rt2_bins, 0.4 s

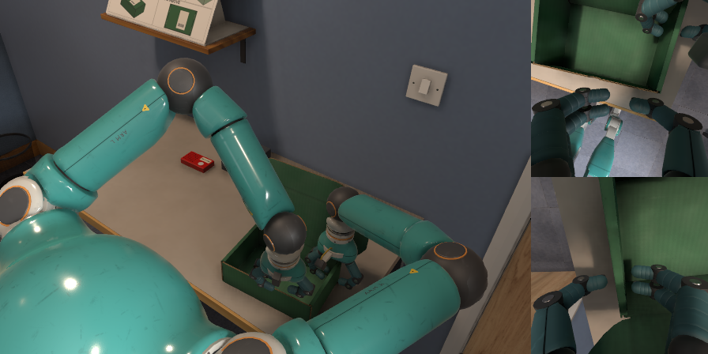R 520 -108 44, 1 0 -100, -7 100 0, 30, tips 0 -24 130, 12 23 131, -12 23 131. L 381 -62 111, 24 16 -96, 29 -95 -8, 24, tips 0 21 130, 12 -20 131, -12 -20 131. Base. Camera -128 -407 871, 63 49 -61, 63 -78 2

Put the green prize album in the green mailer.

0 125 122 163 127 129 130 195 128 128 128 128 128 128 128 128 128 137 179 138 116 148 113 206 128 128 128 128 128 128 128 128 128 128 128 128
